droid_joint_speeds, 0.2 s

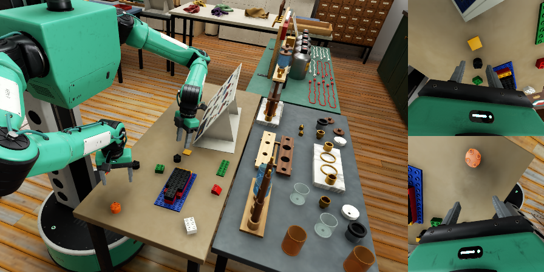R joints 89 40 -127 136 60 -66 -24, 336 -170 774, 0 -1 -100, -80 -60 0, 77. L joints 57 41 -77 118 -111 83 131, 455 108 797, -4 -19 -98, 85 -52 7, 50. Torso joints 604. Base. Camera 824 -684 1475, -27 76 -59, 92 38 8

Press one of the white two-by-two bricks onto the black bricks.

[0.00, 0.00, 0.00, 0.00, 0.00, 0.00, 0.00, 0.30, -0.06, 0.61, 0.01, 0.26, 0.16, -0.12, -0.92, 0.54, 0.000, 0.000, 0.000, 0.00]
